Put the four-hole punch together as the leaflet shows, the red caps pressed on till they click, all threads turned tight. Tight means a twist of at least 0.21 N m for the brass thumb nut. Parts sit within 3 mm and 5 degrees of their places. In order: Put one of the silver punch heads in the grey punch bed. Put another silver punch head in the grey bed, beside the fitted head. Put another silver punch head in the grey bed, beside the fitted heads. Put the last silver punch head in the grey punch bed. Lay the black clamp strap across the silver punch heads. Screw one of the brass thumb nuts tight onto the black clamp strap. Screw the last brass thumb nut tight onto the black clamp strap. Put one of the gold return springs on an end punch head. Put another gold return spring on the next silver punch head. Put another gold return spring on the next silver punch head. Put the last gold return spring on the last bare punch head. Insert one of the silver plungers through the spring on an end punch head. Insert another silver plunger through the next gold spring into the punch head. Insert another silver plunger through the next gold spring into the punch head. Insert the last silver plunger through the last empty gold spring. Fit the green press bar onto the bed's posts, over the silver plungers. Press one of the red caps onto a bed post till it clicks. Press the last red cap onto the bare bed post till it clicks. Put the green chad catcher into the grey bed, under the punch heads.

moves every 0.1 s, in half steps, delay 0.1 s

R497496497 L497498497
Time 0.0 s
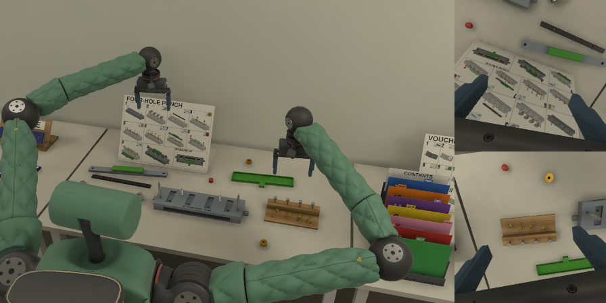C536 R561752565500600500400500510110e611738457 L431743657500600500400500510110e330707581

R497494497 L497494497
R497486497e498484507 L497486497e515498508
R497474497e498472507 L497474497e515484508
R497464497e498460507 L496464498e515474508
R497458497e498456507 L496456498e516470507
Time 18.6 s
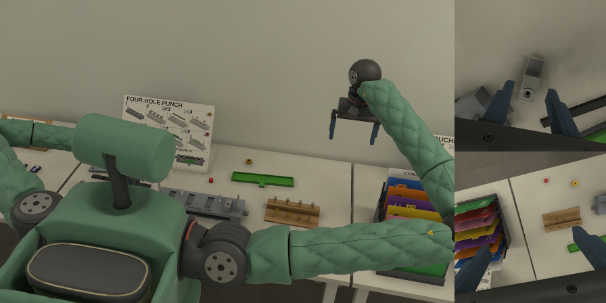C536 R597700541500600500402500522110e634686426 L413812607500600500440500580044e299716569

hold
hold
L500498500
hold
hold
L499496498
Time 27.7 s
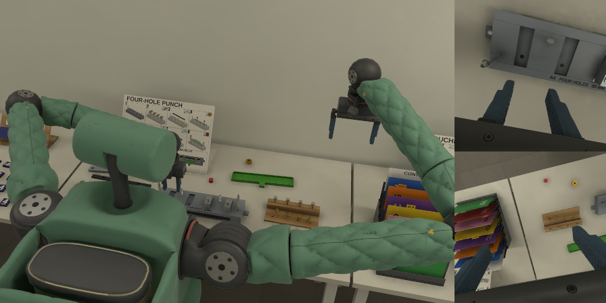C536 R597700541500600500402500522110e634685426 L449798594500600500597500477044e331703588

L373506492e390506438
L373512489e397512433
L373508489501502502500e396512426
L374506490e402512420
L374508490498502501500e405512415
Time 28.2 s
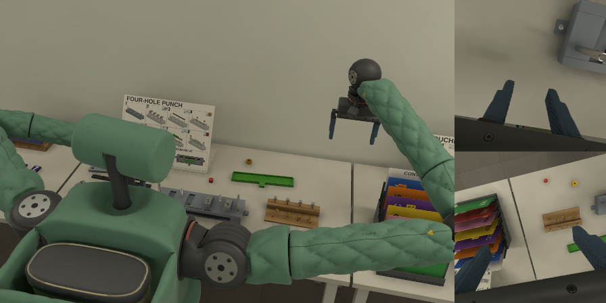C536 R597700541500600500402500522110e634685426 L415800592500600500597500475044e300706570

L372508490498502501500e410514408
L374508490e419516406
L372510490500502500500e418516396
L372508490
L372510490
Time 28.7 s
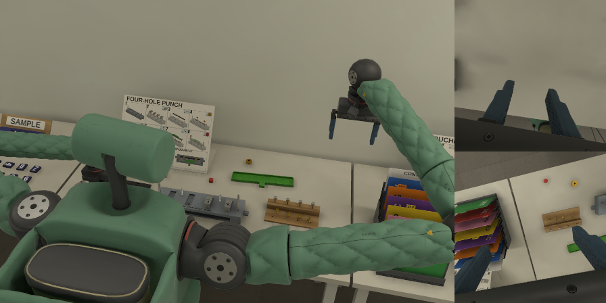C536 R597700541500600500402500522110e634686426 L381803591500600500596500473044e274710543

L370510489
L379508489501502502500
L393514491
L414518494
L445524497498500501500
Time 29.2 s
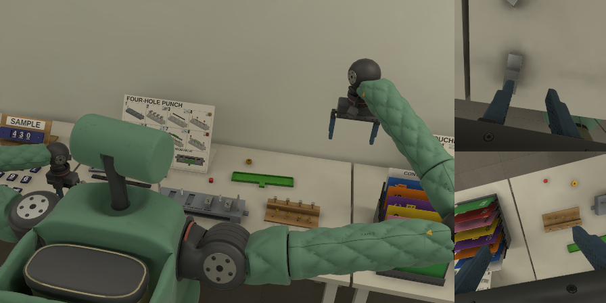C536 R597700540500600500402500522110e634685426 L349807589500600500596500472044e257716512

L475526498
L494514500
L499504498
hold
hold
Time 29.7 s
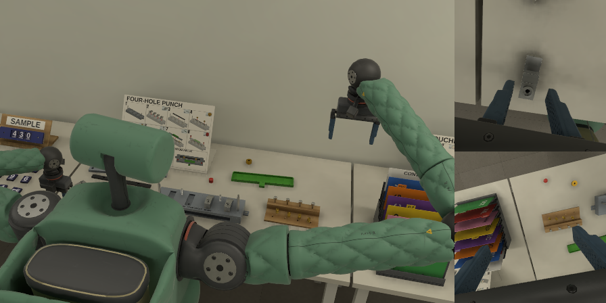C536 R597700541500600500402500522110e634685427 L344812589500600500596500472044e255717507

hold
hold
L502498499
L503498500
hold
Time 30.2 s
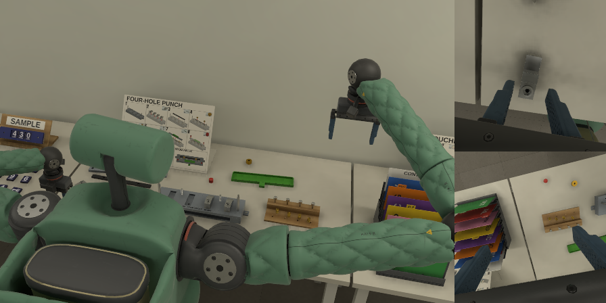C536 R597700541500600500402500522110e634685427 L344812589500600500596500473044e255717507

hold
hold
L496518498502498499500
L494540500502496499500
L496546501
L499540498
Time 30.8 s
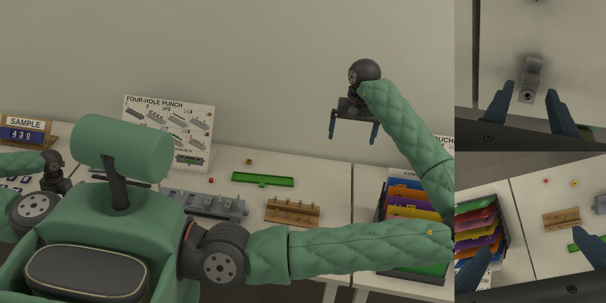C536 R597700541500600500402500522110e634685427 L343816589500600500597500474044e256718509

L499522498
L499506498
hold
hold
L500498497500500500460
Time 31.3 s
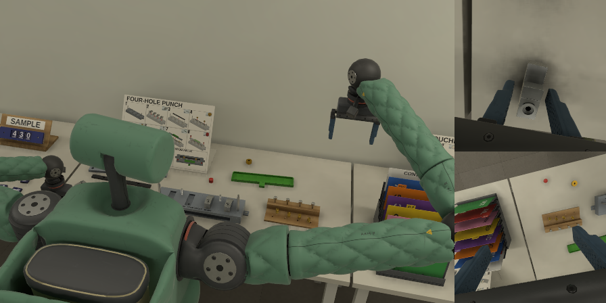C536 R597700541500600500402500522110e634685427 L343822589500600500597500474044e257718511

L502498499500500500460
L500498500500500500460
L499496498500500500464
hold
hold
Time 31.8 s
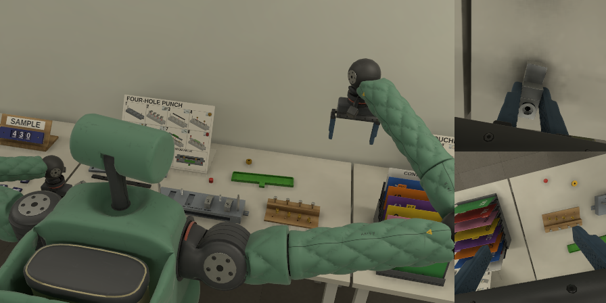C536 R597700541500600500402500522110e634685427 L343822589500600500597500474023e257718511

hold
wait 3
L509480498
L522462495
Re498490507 L552458488e514486535
L584462482
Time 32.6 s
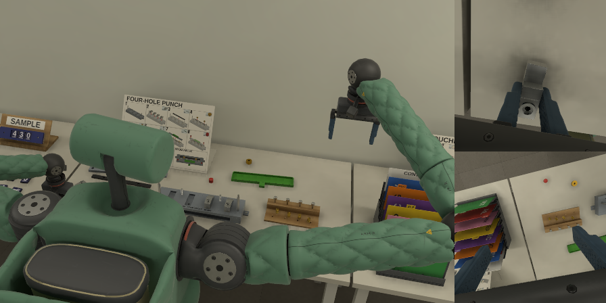C536 R597700541500600500402500522110e634685427 L345818589500600500597500474024e257718511

L607468481
L623478475500498500500
L626486476e558484613
L627490474e570480621
L626490476e577486620
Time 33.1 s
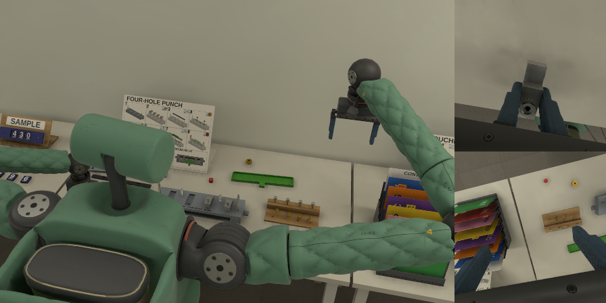C536 R597700541500600500402500522110e634685427 L374812583500600500597500475024e267714532

L624492474e589496619
L625490478500498500500e600496620
L628490484e613496619
L627490490e617496611
L624492495e616502598
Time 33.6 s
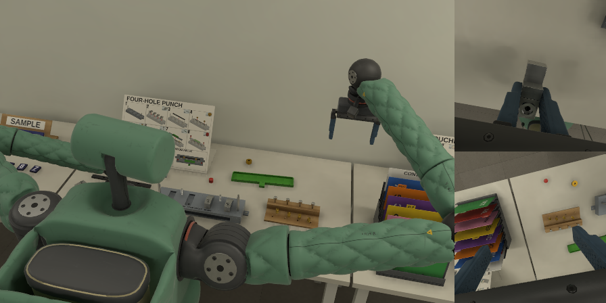C536 R597700541500600500402500522110e634685426 L408810577499600500597501476024e291711563

L623490507502498499500e623502590
L621490516e619502580
L620486535e623498572
Re499494508 L612488550499498498500e615500563
L602490569e604504546
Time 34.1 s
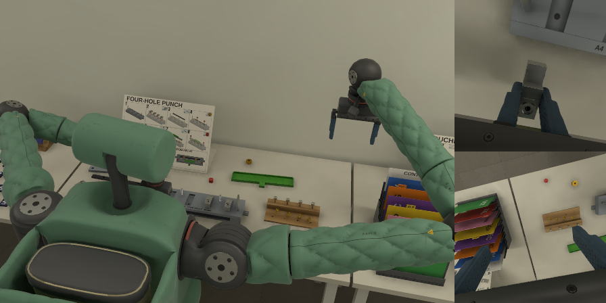C536 R597700541500600500402500522110e634685426 L442809580499600501597501477024e324711585

L591492580e592508538
L576492578e581506528
L558504563e572510523
L535516539
L515512518
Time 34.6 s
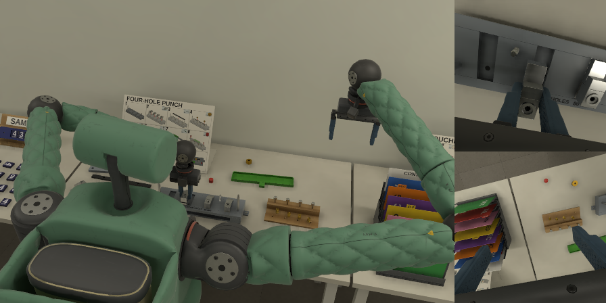C536 R597701541500600500402500522110e634686426 L466809598499600499597501478024e347712594

L500514506
hold
hold
L497496497
hold
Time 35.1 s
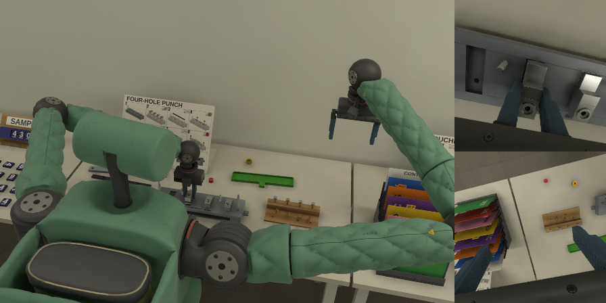C536 R597700541500600500402500522110e634685426 L468811601500600500597500478024e349713595

hold
L496496498
L495496497
hold
hold
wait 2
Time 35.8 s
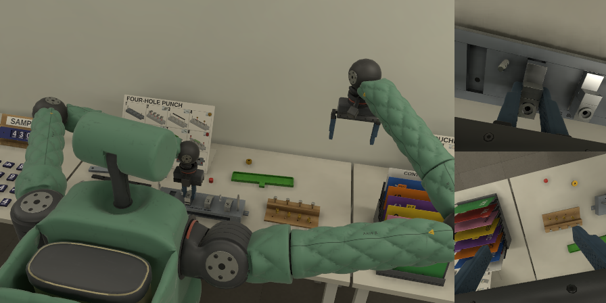C536 R597700541500600500402500522110e634685426 L468812601500600500597500478024e349714595

L497498500502498499500
L497500500
L497502500
L499504498
L499504498
L499504498
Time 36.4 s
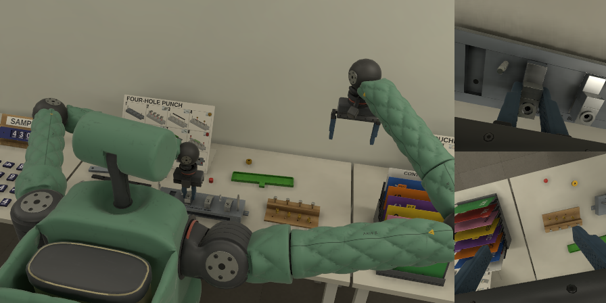C536 R597700541500600500402500522110e634685426 L468813601500600501598500479024e349714595

L499506498
hold
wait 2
L496498498500500500510
L497498500500500500507
hold
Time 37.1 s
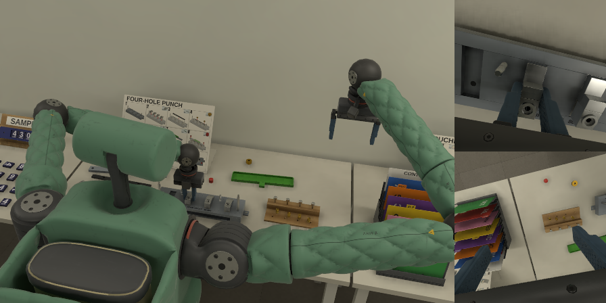C536 R597700541500600500402500522110e634685426 L468815601500600501598500478024e349716595

hold
L497498497
hold
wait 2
L499474498
L496448498500500500513
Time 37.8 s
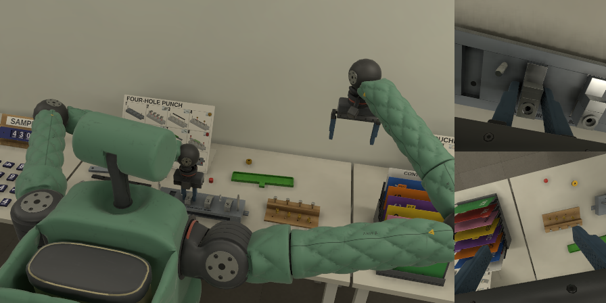C536 R597700541500600500402500522110e634685426 L468815601500600501598500479031e349716595

L490416501e486458496
L478398502500498500500e479444491
L465404505500488500500
L448426507500474500500
L429462512500462500500
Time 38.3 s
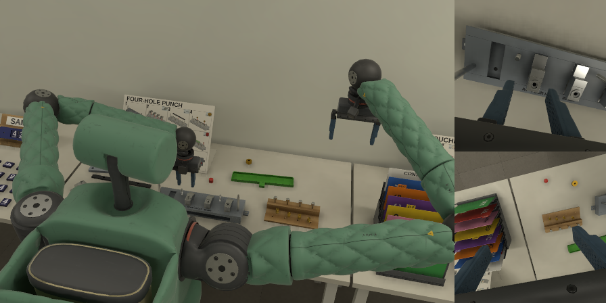C536 R597700541500600500402500522110e634686427 L464794602500600501598500482044e342704592

L411492515498452501500e430500473
L393510519498438501500e422506466
L382514521500426500500e412514457
L379518518500422500500e409518451
L382518518500422500500e415516449
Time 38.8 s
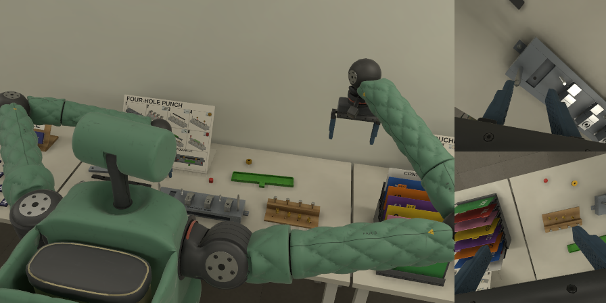C536 R597700541500600500402500522110e634685426 L439792607500600500594500533044e319703583

L383516520500420500500e421516446
L388516518500420500500e431516448
L388516518498418501500
L390516519498420501500
L385520518500418500500
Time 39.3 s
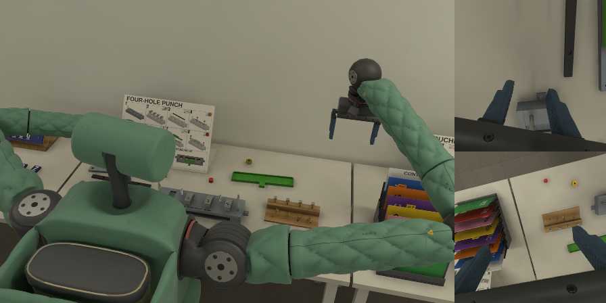C536 R597700541500600500402500522110e634685426 L409797613500600500546500589044e296707567

L386516520501420502500e445514444
L382516521500418500500e446508441
L379516521500420500500e451512442
L377516522500424500500e454512442
L376520520500426500500e458518444
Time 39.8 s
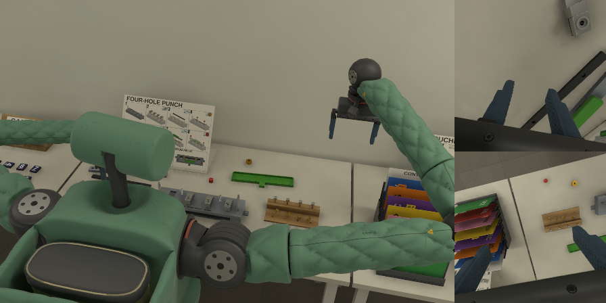C536 R597700541500600500402500522110e634685426 L378802619500600500472501596044e278710549

L390520519501436502500e467512455
L408526515501450502500e483512470
L442530509500470500500e494510490
L473526505500488500500
L490516501
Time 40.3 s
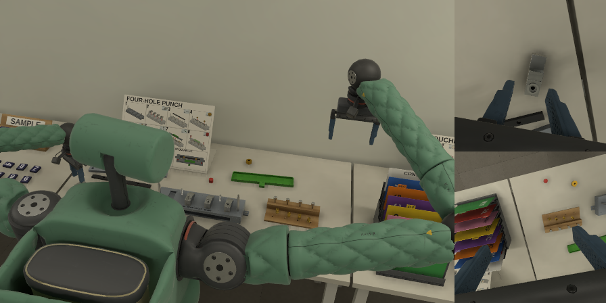C536 R597700541500600500402500522110e634686426 L352809624501600500428501569044e269714536

L499504498
hold
hold
hold
hold
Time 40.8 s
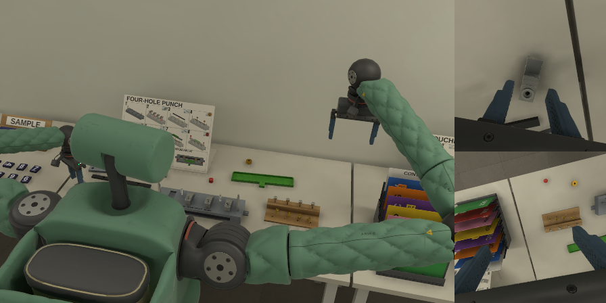C536 R597700541500600500402500522110e634686427 L350812624500600500427501568044e269715536

L502498499
L503498500
hold
hold
hold
L499518498
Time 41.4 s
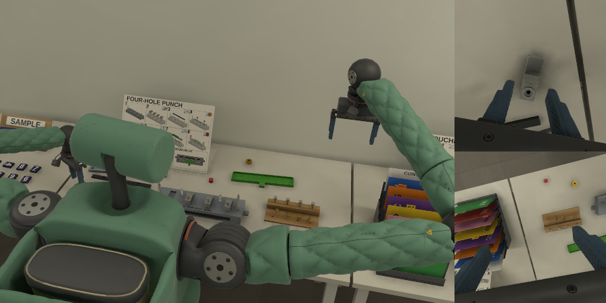C536 R597700541500600500402500522110e634686427 L351812625500600500427501568044e270715537

L499538498
L499546498
L499538498
L500522497
L500506497
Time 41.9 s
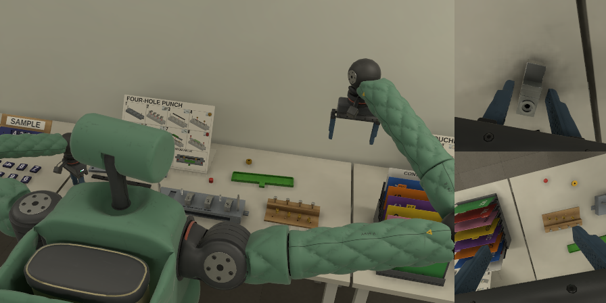C536 R597700541500600500402500522110e634686427 L351821625500600499427501568044e271717539

hold
hold
L499496498501498502460
L500496500501498502460
L502498499500500500460
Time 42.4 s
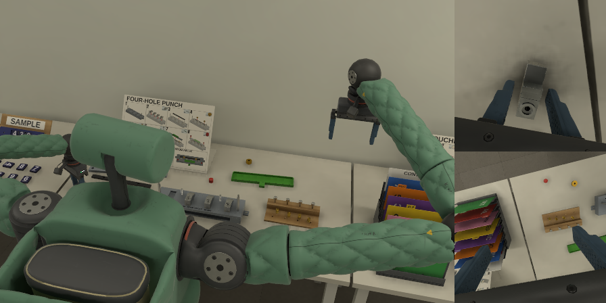C536 R597700541500600500402500522110e634686426 L351821625500600500426500568040e271717539

L500498497500500500471
hold
hold
L499498498
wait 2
L506478498500504500500
L516460494500510500500e505488509
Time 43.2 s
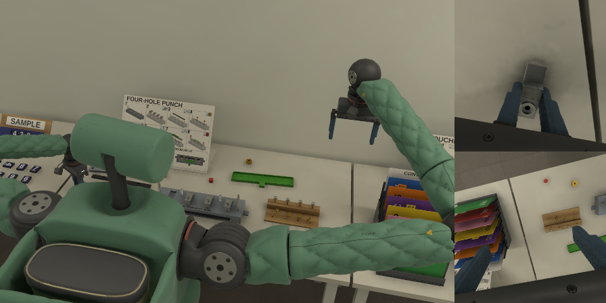C536 R597700541500600500402500522110e634686426 L351821625500600500426500568024e271717539

L545450491500524500500e512482521
L574450485500542500500e525486536
L600446482500560500500e534486550
L610446478500572500500e543482558
L613446479500578500500e547478562
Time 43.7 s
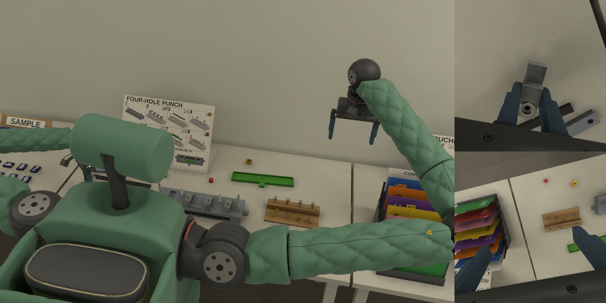C536 R597700541500600500402500522110e634686426 L366810622500600500450500587024e274714544

L610448478499580498500e554484564
L603450479499578498500e555476563
L597454479500578500500
L598450480500578500500
L598454480499580498500
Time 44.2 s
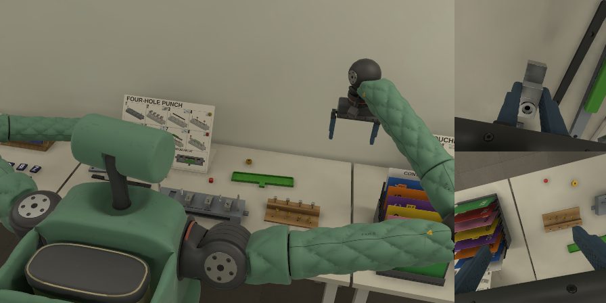C536 R597700541500600500402500522110e634686427 L394797616500600500521500598024e287708559

L598452480499580498500e569476560
L597452482502578499500e573476559
L598452480502578499500e577476558
L600452479499578498500e579478557
L597454479499574498500e581480553
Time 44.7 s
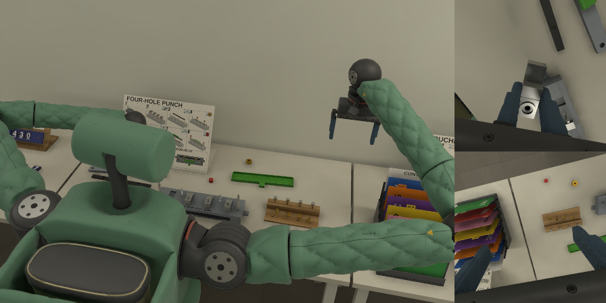C536 R597700541500600500402500522110e634686426 L422785611500600500582500557024e305701573

L597454482500570500500e585480551
L578466484500556500500e574488542
L557482487500542500500e554496530
L535516492500536497500e543512524
L522552495500536497500
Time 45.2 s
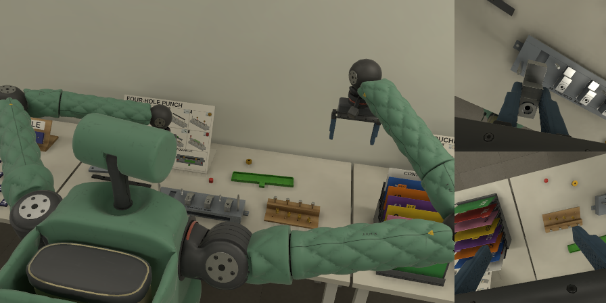C536 R598700541500600500402500522110e634686427 L445777606499600499600501503024e323696583

L510588497500530500500
L506606498500522500500e534558521
L503606497502512499500e527556517
L500592497502504499500e520554512
L499570496e519542510
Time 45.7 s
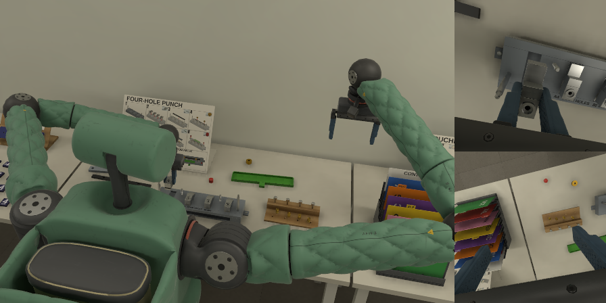C536 R597700541500600500402500522110e634685426 L449800606500600499598500479024e329707588

L497540497
L496516498
hold
L497496500
hold
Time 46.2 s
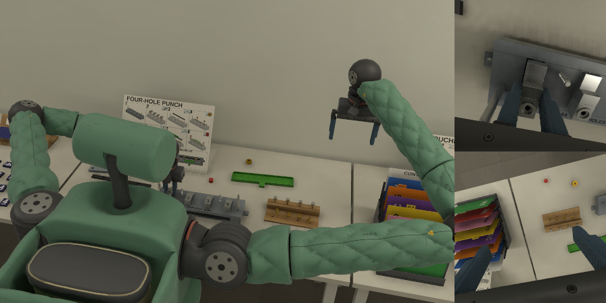C536 R597700541500600500402500522110e634686426 L449811605500600500598500478024e331713589

hold
hold
L496496498
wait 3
L497498497
L496502498
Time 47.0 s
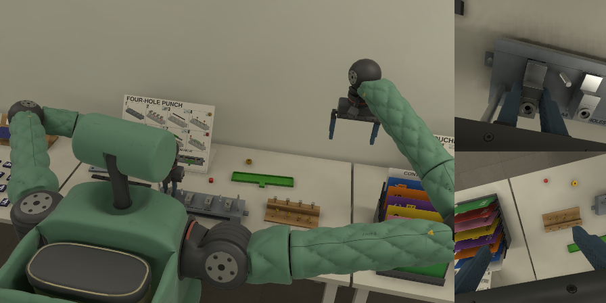C536 R597700541500600500402500522110e634686426 L449811605500600500598500478024e331713589

L497504500
L499506498
L499506498
L497506497
L497502497
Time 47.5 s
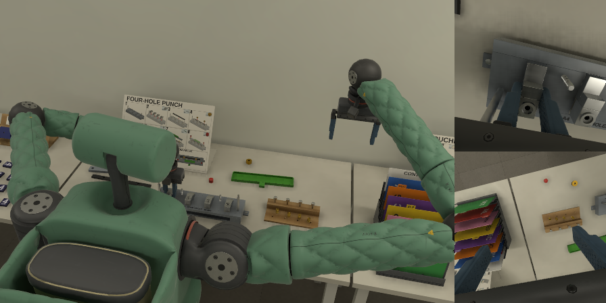C536 R597700541500600500402500522110e634686426 L449814605500600499598500478024e331715589

L497500500
hold
hold
hold
L497498497500500500510
L497498497500500500507
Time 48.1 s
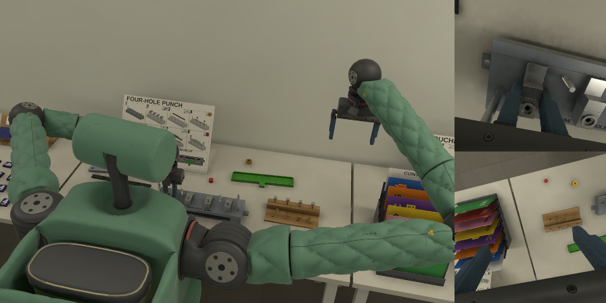C536 R597700541500600500402500522110e634686426 L449814605500600499598500479024e331715589

hold
hold
hold
hold
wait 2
L497474500
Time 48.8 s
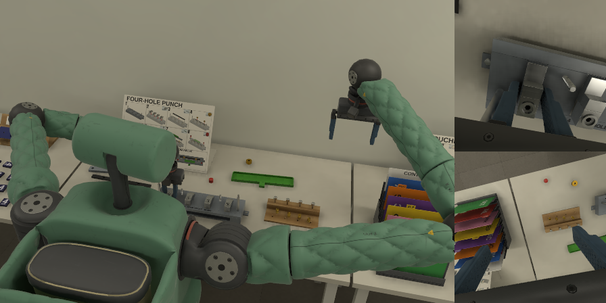C536 R597700541500600500402500522110e634686426 L448814605500600499598500479031e331715589

L497448500500500500507
L499418498e499462498
L499400496e497450497
L500384494e499444496
L501384492e498448494
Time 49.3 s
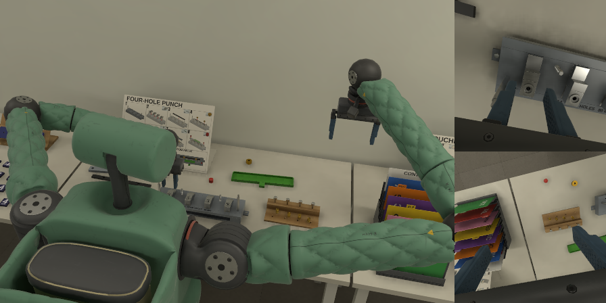C536 R597700541500600500402500522110e634686426 L448799605500600500598500479038e329707587

L503404487500496500500e502460496
L503436485500490500500e504474499
L503482482500482500500
L499526483500476500500
L479552494500470500500
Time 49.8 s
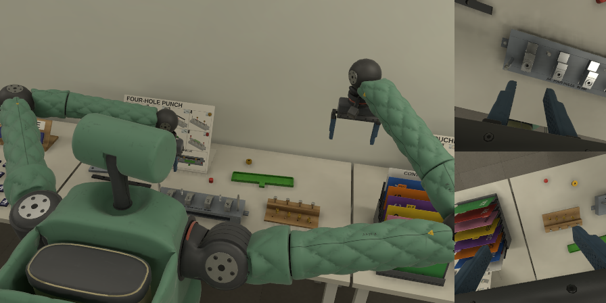C536 R597700541500600500402500522110e634685426 L450779602500600500599500486038e327697586

L458556515500462500500
L430554535500448500500e459530482
L411552549500434500500e447528474
L401546559500428500500e443528469
L399542564500426500500e449526470
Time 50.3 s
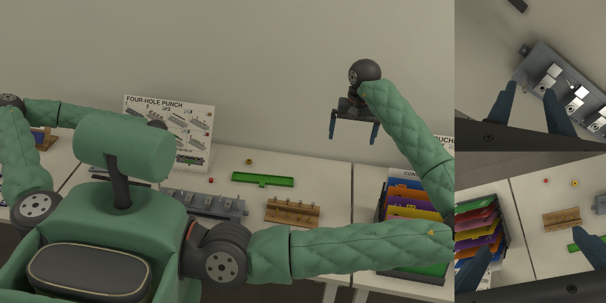C536 R597700541500600500402500522110e634686426 L436794608500600500596500528038e317705582

L402536567500424500500e456524472
L402532567501426502500e458522472
L399536566501430502500e463522474
L401538565502434499500e467526476
L414534559502444499500e477522482
